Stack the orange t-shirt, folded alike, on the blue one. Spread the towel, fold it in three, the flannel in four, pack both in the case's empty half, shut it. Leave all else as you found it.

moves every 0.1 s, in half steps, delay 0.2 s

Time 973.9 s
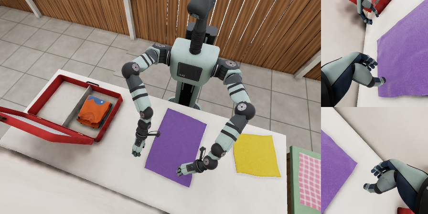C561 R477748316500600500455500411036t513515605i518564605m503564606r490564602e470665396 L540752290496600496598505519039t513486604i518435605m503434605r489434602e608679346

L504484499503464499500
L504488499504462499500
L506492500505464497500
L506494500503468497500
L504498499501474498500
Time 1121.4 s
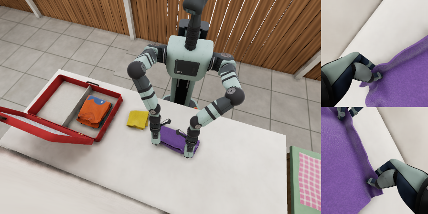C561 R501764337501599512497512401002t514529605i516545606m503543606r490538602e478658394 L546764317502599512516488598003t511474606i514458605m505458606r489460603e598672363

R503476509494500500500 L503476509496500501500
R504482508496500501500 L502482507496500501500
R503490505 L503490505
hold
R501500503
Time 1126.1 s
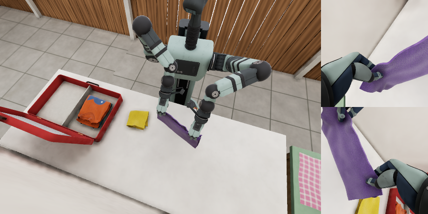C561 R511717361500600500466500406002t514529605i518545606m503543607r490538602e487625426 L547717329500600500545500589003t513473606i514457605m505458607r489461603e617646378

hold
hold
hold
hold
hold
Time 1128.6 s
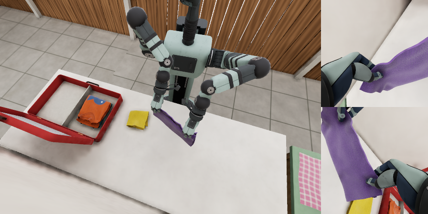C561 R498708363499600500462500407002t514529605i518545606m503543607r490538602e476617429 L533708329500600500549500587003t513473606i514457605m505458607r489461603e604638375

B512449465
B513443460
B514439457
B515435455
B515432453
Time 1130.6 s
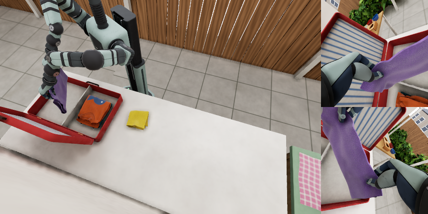C561 R334708438500600500418500443002t512529605i518545606m503543607r489538602e353617505 L345708391500600500589500546002t515473606i514457605m505459606r489461602e430638389

hold
hold
hold
hold
hold
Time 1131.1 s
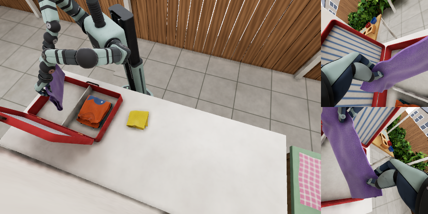C561 R331708441499600500417499444002t512529605i518545606m503543607r489539602e351617508 L341708393500600500589500545002t515473606i514457605m505459606r489461602e426638391

hold
hold
hold
hold
hold
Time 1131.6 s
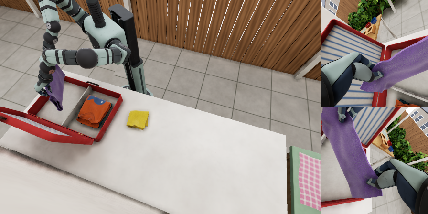C561 R331708441499600500417500445002t512529605i518545606m503543607r489539602e351617508 L341708393500600500589500545002t515473606i514457605m505459606r489461602e426638391

hold
hold
hold
hold
hold
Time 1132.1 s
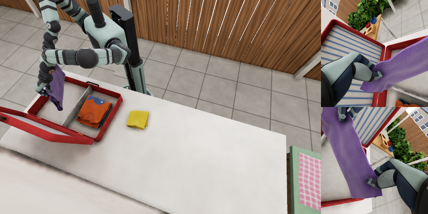C561 R331708441499600500417500445002t512529605i518545606m503543607r489539602e351617508 L341708393500600500589500545002t515473606i514457605m505459606r489461602e426638391

hold
hold
hold
hold
hold
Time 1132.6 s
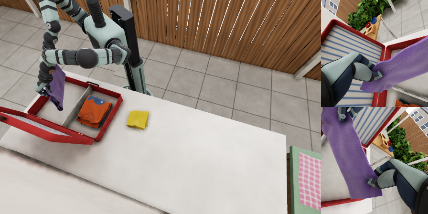C561 R331708441499600500417500445002t512529605i518545606m503543607r489539602e351617508 L341708393500600500589500545002t515473606i514457605m505459606r489461602e426638391

hold
hold
hold
hold
hold
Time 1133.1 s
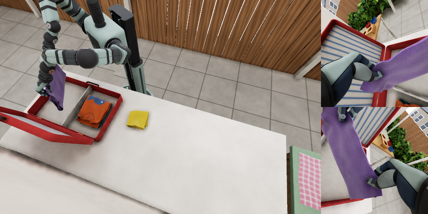C561 R331708441499600500417500445002t512529605i518545606m503543607r489539602e351617508 L341708393500600500589500545002t515473606i514457605m505459606r489461602e426638391

hold
hold
R506502500500506500500 L497502497500506500500
R514502496500514500500 L490502492500514500500
R521504494500520500500t503525490 L485504487500520500500
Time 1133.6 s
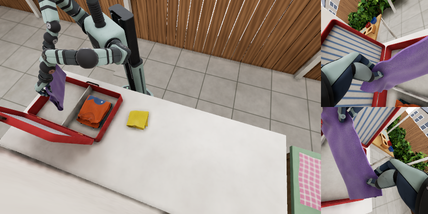C561 R331708441500600500416500446002t512529605i518545606m503543607r489539602e351617507 L341708393500600500590500544002t515473606i514457605m505459606r489461602e426639390

R524506491500524500500 L484506486499524502500
R526510492500526500500 L484510486499526502500
R528512491500528500500 L481510487500528500500
R528512491500528500500 L480512489500528500500
R527514490500528500500e516514459 L482512492500528500500
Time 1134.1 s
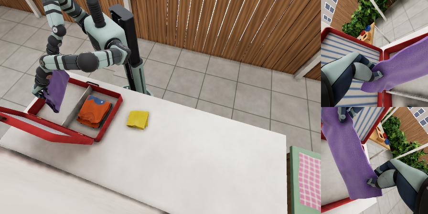C561 R337710438500600500406500465002t512529605i518544606m503543607r489539602e359617498 L336710389500600500597500524002t515473606i514457605m505459606r489461602e426642388

R527516490500526500500e504520457 L485514493500526500500
R527518488501526498500e506522456 L485516495499526502500
R527518488500524500500e508522456 L485518495499524502500
R527518488500522500500e503526459 L489518496500522500500
R522516491500516500500e503522467 L492516499500518500500
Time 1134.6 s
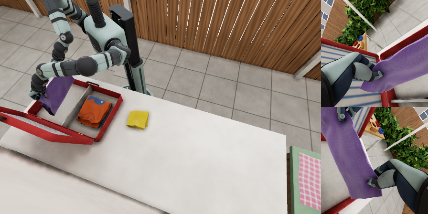C561 R344714434500600500401500488002t511529605i518544606m503543607r489539602e363622486 L332714387500600500600500500002t516473606i514457605m504460606r489461602e424647386

R514512496500512500500 L494510500499512502500
R508506501500506500500 L496504501
L499502502500502500500
L499500502
hold
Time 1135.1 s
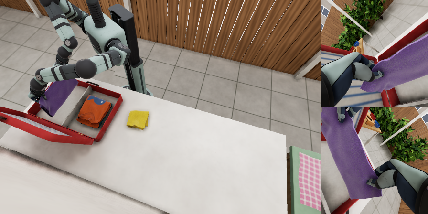C561 R347716432500600500400500498002t511529605i518544606m503543607r489539603e364625481 L331716387500600500600500490001t517473606i514457605m504460606r489461602e422649385

hold
hold
hold
hold
hold
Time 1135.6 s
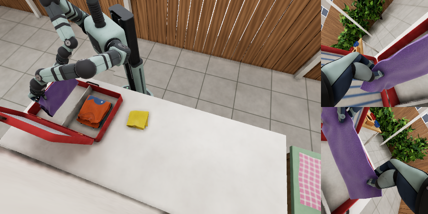C561 R347716432500600500400500498002t511529605i518544606m503543607r489539603e364625481 L330716387500600501599500490001t517473606i514457605m504460606r489461602e422649385

hold
hold
hold
hold
hold
hold
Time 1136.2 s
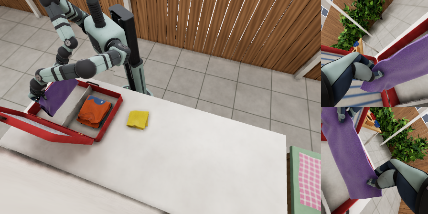C561 R347716432500600500400500498002t511529605i518544606m503543607r489539603e364625481 L330716387500600501599500490001t517473606i514457605m504460606r489461602e422649385

hold
Re486504497
Re472512495
R499502502e468514494 L499500502
R504512501 L502510501
R508522503 L506520500
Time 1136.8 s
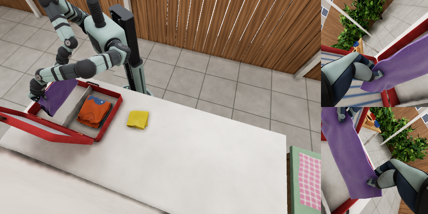C561 R347716432500600500400500498002t511529605i518544606m503543607r489539603e360627480 L330716387500600501599500490001t517473606i514457605m504460606r489461602e422649385

R510534501 L511534499
R508544501 L509542499
R506548502 L505548497
R503548503e484532473 L502546501
R501546504501500498500e477534475 L499546502498500499500
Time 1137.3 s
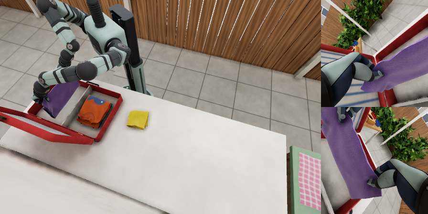C561 R349724432500600500400500498002t511529605i518544606m503543607r489539603e359632475 L332724386500600501599500490001t517473606i514457605m504460606r489461602e422653383

R497548503 L497546503499500497500
R490548505500500494500 L491546503497498495500
R487546508499498491500 L485544506498498493500
R482544511501500492500 L480542508498500493500
R480542510501500492500 L478540509500500494500
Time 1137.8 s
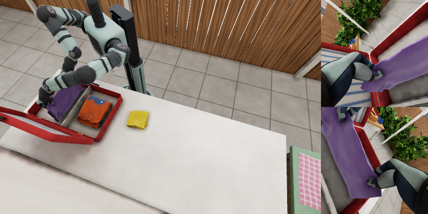C561 R348735432503600500400503498002t511529605i518544606m503543607r489539603e354640470 L331735386503600500599497490001t517473606i514457605m504460606r489461602e417658383

R475540511 L476538509500498494500e460530512
R472540514500498494500 L472538509499498496500
R470538515 L468536513499500496500
R470536515499498496500 L468536514499500496500
R470536515500500494500 L468534513497500495500
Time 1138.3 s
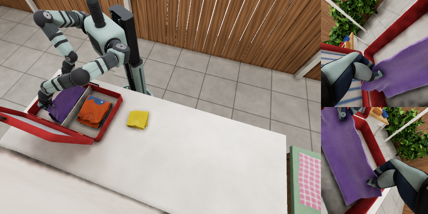C561 R342745434509600500400509498002t511528605i518544606m503543607r489539602e346645469 L325746388509600500599491490001t517473606i514457605m504460606r489461602e407665386

R470536515500500494500 L471534511497500495500
R468536514500500494500 L468534513499500496500
R468536514500498494500 L468534513499498496500
R468536514500498494500 L468534513499498496500
R470536513499500496500 L471534511499500496500
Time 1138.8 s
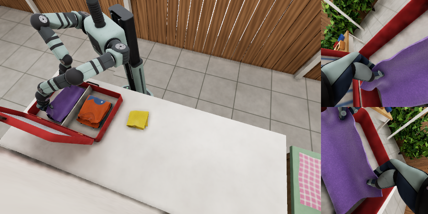C561 R334754437513599501401513498002t511528605i518544606m503543607r489539602e338651471 L317754391514599499599486490001t517473606i514457605m504460606r489461602e396672393

R475534513499500496500 L473532510499500497500
R477532511 L478528509499500497500
R482526511 L483524507
R489520509 L488518504
R494512506 L495510503
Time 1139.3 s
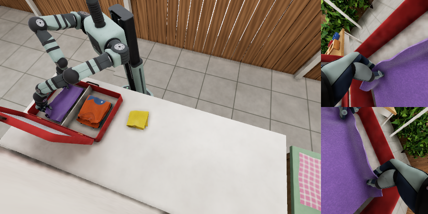C561 R327763439517599500401517498002t511528605i518544606m503543607r489539602e333656472 L310762394517598499598483490001t517473606i514457605m504460606r489461602e388681402

R499506504501498498500
L503502499
hold
hold
R499500502499500504500 L501502498499500502500
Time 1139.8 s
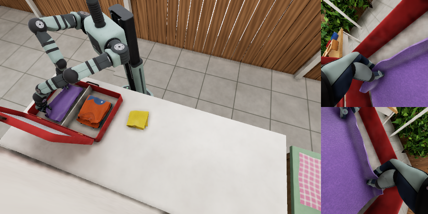C561 R326764440517598501402517498002t511528605i518544606m503543607r489539602e332657473 L309764395517599499598483490001t517473606i514457605m504460606r489461602e387682403

R497500503498500506500t503521492i499490495m501494496r500502500 L498500499500500506500t498479492i502510496m499503497r500498500
R497502503499500508500t502508497i499501499m500503498r499510501 L498500499499498508500t497491496i503499499m499493499r499490501
R498502506499500508500t502496499i500513501m500513500r499519501 L500500500499498508500t496503498i502488500m499485500r499481502
R498502506499498508500t501492499i499513499m500513499r500513500 L499500502501500509500t496507499i502485500m500483500r499481501
R496500505499498508500t501490500i499511499m501512499r501508499 L497500503501500509500t495509500i502487499m500486500r501489499
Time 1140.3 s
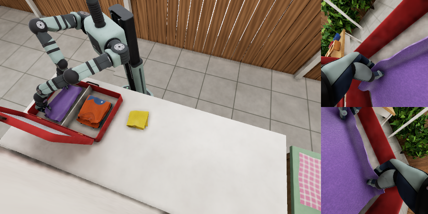C561 R325764440512599500401512498007t512529605i518549606m503548606r489547603e333657471 L308764395513599498599487491006t517472605i516453606m503454605r488453603e388682401

R497500503500500506500m501505499r501505499 L496502505502500507500i502493499m500494500
R497500503500500506500t500497500i500501500m500501500 L498502506500500506500t499502500i501499500m500499500
R497500503499500508500m500499500r500503500 L499500504499500508500
R497500503499500508500t500501500 L497496503501500509500
R495492503499500508500 L494490504501500509500
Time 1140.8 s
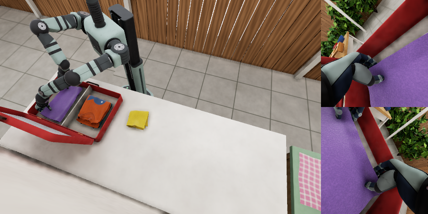C561 R324764441506600500400506497025t513520604i517558606m503558605r490558602e336658469 L307764395506600499599494491025t512480604i518441605m503442605r489442602e390682398

R490484505501500509500 L492482506501500509500i500501500
R490472505500500506500 L492472506
R492464506 L492464504
R494458504e494468523 L494458504
R495456503e494468523 L496456505
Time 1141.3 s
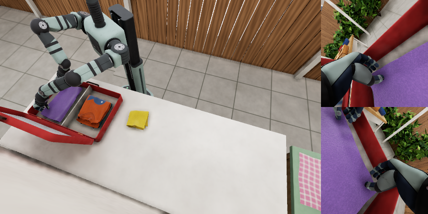C561 R322759442501600500400501497024t513521604i518558606m503558605r489558602e337654470 L304759396500600500600500491024t512479604i518443606m503442605r489442602e392679397

R499458502 L499458504
R499458502 L502458501
R503460503500498500500 L506460500
R506462502 L510462501500498500500
R508462503499496502500 L512462502499496502500e516476489
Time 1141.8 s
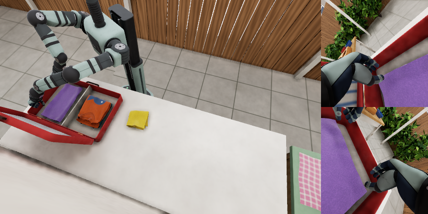C561 R321747442501600500400501497024t513521604i518558606m503558605r489558602e337645476 L304747396500600500600500491024t512479604i518443606m503442605r489442602e393671397

R508462503500494500500 L517460499500496500500e522476486
R509462503500494500500 L522462499500494500500
R511464504500494500500 L525462500500494500500
R514466503500492500500 L525468502500492500500
R514470503500494500500 L523470499500492500500
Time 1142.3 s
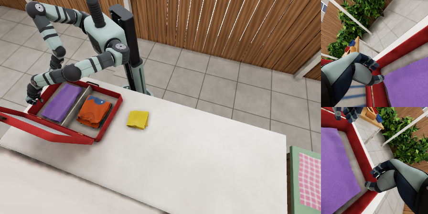C561 R323737443500600499400500492024t513521604i518558606m503558605r489558602e339637481 L308737396500600500600500495024t512479604i518443606m503442605r489442602e398664393

R512478502500494500500 L521478501
R509484503 L517484499500496500500
L511492499
L504498501
R502502501
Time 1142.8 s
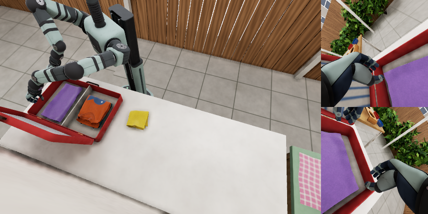C561 R325732443500600500401500488024t513521604i518558606m503558605r489558602e341633485 L313732396500600500600500500024t512479604i518443606m503442605r489442602e403659391

hold
B500501500
B497506503
B491515508
R504500499 B484526514
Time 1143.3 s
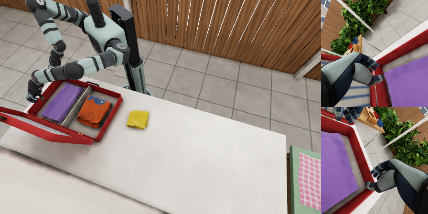C561 R326732443501600500401501488024t513521604i518558606m503558605r489558602e341633484 L313732395500600500600500500024t512479604i518443606m503442605r489442602e404659391

B477536520
B472544524
B468550527
B465554530
B464556531
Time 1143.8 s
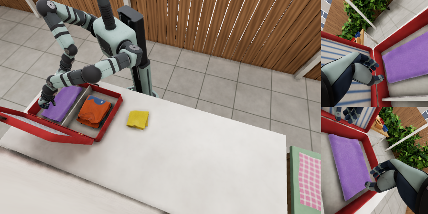C561 R352731429500600500402500481024t513521604i518558606m503558605r489558602e365633472 L343731381500600500600500508024t512479604i518443606m503442605r489442602e434659384

B465556531
B465555530
B468549527
B472544524
B478535519
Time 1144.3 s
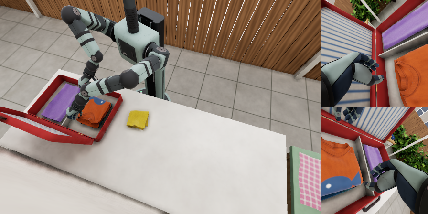C561 R393732413500600500404500470024t513521604i518558606m503558605r489558602e400633457 L389732364500600500598500518024t512479604i518443606m503442605r489442602e478659377

B485525514
R495502503500498500500 B492514508
hold
hold
hold
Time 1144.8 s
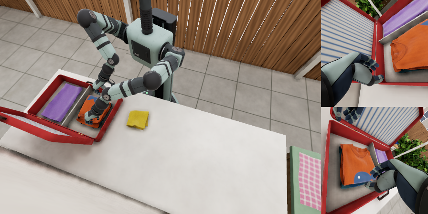C561 R410731408500600500406500465024t513521604i518558606m503558605r489558602e415633452 L408732359500600500597500523024t512479604i518443606m503442605r489442602e496659376

hold
hold
hold
R501502503
hold
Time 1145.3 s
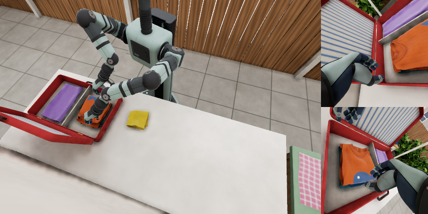C561 R409731408500600500406500465024t513521604i518558606m503558605r489558602e415633453 L407731359500600500597500523024t512479604i518443606m503442605r489442602e496659376

hold
hold
R492498510500496500500 L523500501500504500500t500501500i500498500m500499500r500498500
R484496518500494500500 L547502499499508502500t500505500i500495500m500495500r500495500
R475492525500490500500 L571504496499512502500t500508500i500491500m500492500r500492500
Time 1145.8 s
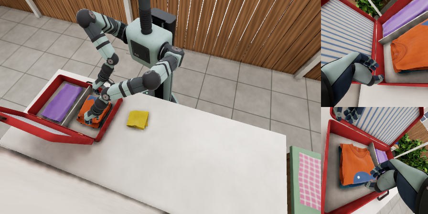C561 R408731409500600500406500465024t513521604i518558606m503558605r489558602e414633453 L409732359500600500598500522024t512479604i518442606m503442605r489442602e498659375

R470490532500486500500 L583506498499514504500t500511500i500489500m500489500r500490500
R467490535500484500500 L589506500499514504500t500512500i500489500m500489500r500489500
R465492537499484502500 L585508503501516504500i500492500m500492500r500491500
R465492537499484502500 L583512505501516504500
R465490537500484500500 L582514507501516504500m500498500e585514491
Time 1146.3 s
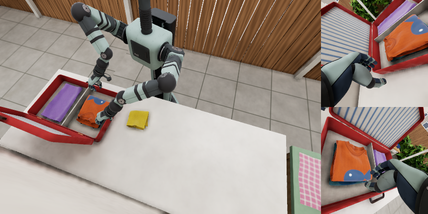C561 R400729416500600500411500454024t513521604i518558606m503558605r489558602e405630464 L429733359497600499599504510052t512493604i518428606m503428605r489428602e518657370

R467490535498482499500 L580514508501514504500
R466490537498482499500 L577514509500516506500
R466490539500482500500 L574516512500516506500
R464490538500482500500 L573520514500516506500
R464490538500480500500 L571526513502514507500
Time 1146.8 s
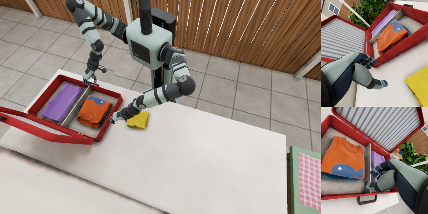C561 R391726426500600500420500440024t513521604i518558606m503558605r489558602e393630483 L449736360491600500600509496055t512495604i518427606m503427605r489426602e540661369

R464490538500480500500 L569532515502514507500
R463490540499478502500e457544608 L566540518501516509500
R465490541499476502500e461558611 L565546520501516509500
R468490538500478500500e466570602 L559550520501514509500
R470492532500480500500e473576588 L552548520503512509500
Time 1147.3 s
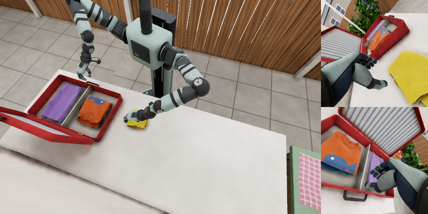C561 R382723436500600500433500426024t513521604i518558606m503558605r489558602e382640510 L467745364484599503597516482055t512495604i518427606m503427605r489426602e558669372

R475494525499484502500e482570568 L540540518502510507500
R482496521499488502500e490554547 L528530511501506504500
R492498512e495528521 L515516507501504503500
Re498508506
hold
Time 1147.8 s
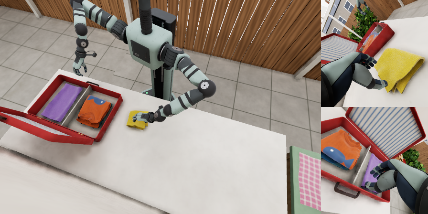C561 R376721442500600499442499418024t513521604i518558606m503558605r489558602e378655526 L475753368479598506594522475056t512495604i518427606m503427605r489426602e565675375

hold
hold
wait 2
L499502502
hold
hold
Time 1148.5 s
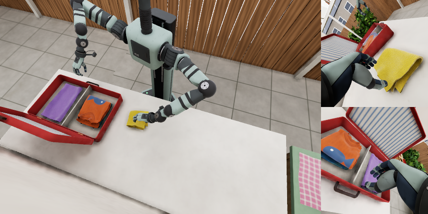C561 R376721442500600500442499418024t513521604i518558606m503558605r489558602e378655525 L475753368479598506594522475056t512495604i518427606m503427605r489426602e565675375

hold
L501502503497510501500
L501502503497520501500
L501500503497530501500
L499500502496536501500
L499502502496538501500
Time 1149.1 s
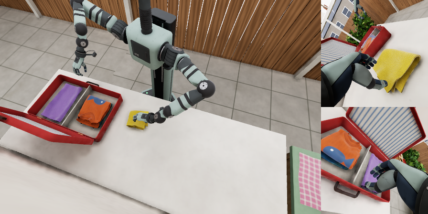C561 R376721442500600500442499418024t513521604i518558606m503558605r489558602e378655525 L475753368479597507590522463056t512495604i518427606m503427605r489426602e562674373

L501502503496538501500
L501502503496538501500
L501502503496536501500e462492487
L501502503497534501500
L501502503497534503500
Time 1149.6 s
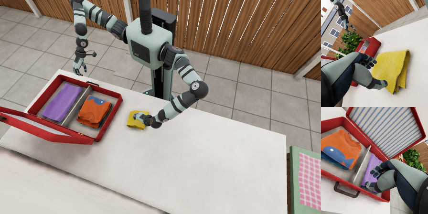C561 R376722442500600500442500418024t513521604i518558606m503558605r489558602e378655525 L475754369481598510572521434056t512495604i518427606m503427605r489426602e552670369

L499502502497534503500
L499502502497534501500
L499502502497534501500
L501502503497532503500
L501502503497530503500
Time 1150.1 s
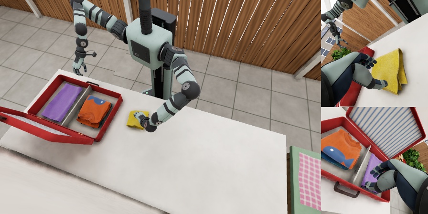C561 R376722442500600500442500418024t513521604i518558606m503558605r489558602e378655525 L475754369483598514548521415056t512495604i518427606m503427605r489426602e541668367

L501502503497530503500
L501502503497530501500
L501502503499530502500
L499502502499528502500
L499504502499526504500
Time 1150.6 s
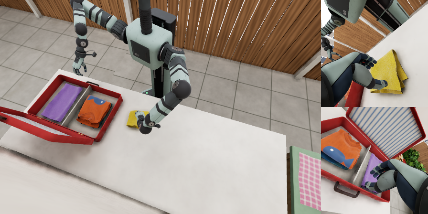C561 R376722442500600500442499418024t513521604i518558606m503558605r489558602e378655525 L475754369484597517523520405056t512495604i518427606m503427605r489426602e529665367

L501504503499526504500
L501504503499526502500
L501502503497524501500e455486508
L501502503499524504500
L502502501499524504500
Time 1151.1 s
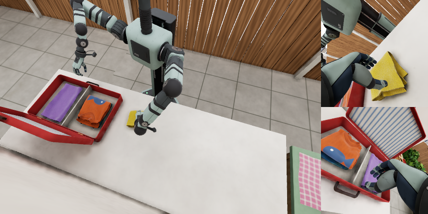C561 R376721442500600500442499418024t513521604i518558606m503558605r489558602e378655525 L475754370486597519500519402056t512495604i518427606m503427605r489426602e519662368

L501504503499522502500e459494509
L502504501499520502500
L501504503499520502500
L501504503499520502500
L501504503499520502500
